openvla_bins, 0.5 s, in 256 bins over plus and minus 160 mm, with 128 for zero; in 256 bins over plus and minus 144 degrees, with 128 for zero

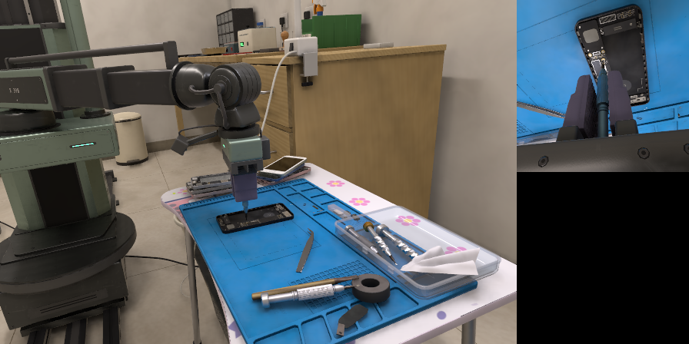R -24 34 619, 7 94 33, -24 -30 92, 14. Camera 303, -7 -94 -33

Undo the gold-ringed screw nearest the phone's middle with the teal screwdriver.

127 128 129 131 178 145 37
